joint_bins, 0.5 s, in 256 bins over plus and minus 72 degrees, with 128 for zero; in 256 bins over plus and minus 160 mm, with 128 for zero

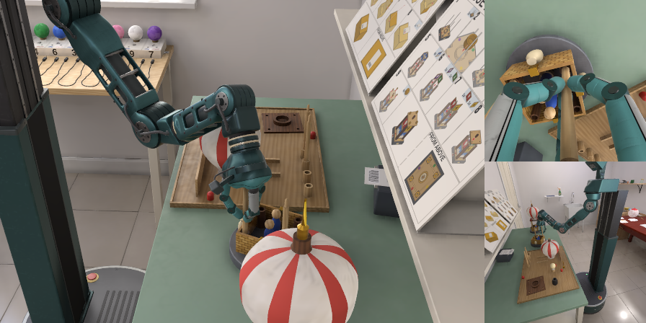R joints 35 40 88 -20 -93 -154, 492 -335 129, 0 2 -100, -37 93 2, 5, tips 0 -9 151, 10 6 151, -10 6 151. Torso joints 694. Base. Camera 504 -1227 838, -2 84 -54, 100 3 1

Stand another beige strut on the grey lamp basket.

128 125 121 128 137 132 19 128 128 128 128 128 128 128 128 128 128 128 128 128
